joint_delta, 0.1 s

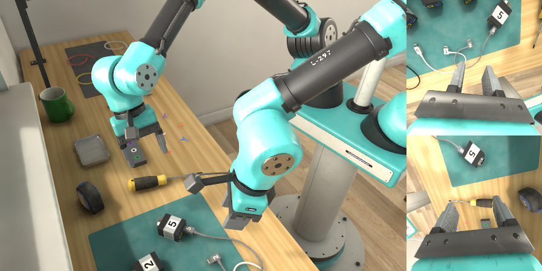R joints -10 48 75 2 59 -66, 719 -135 955, -4 36 -93, 96 -24 -14, 70. L joints -15 40 95 -18 40 -12, 681 120 965, 15 -18 -97, -63 -78 5, 36. Camera 968 379 1493, -48 -58 -66, -78 63 0

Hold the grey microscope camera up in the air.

R487561438541532332500 L497519497537461397500
